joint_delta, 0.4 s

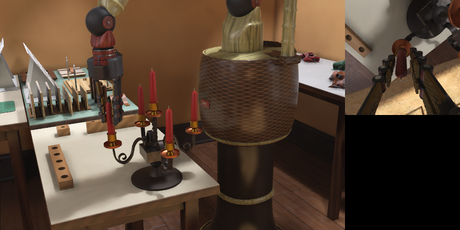R joints -17 30 32 76 1 43 -31, 639 186 997, -2 0 -100, -74 68 2, 30. Torso joints 365. Base. Camera 958 1289 1378, -41 -86 -32, -90 44 -3

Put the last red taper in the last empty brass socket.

R501452475514499560500500
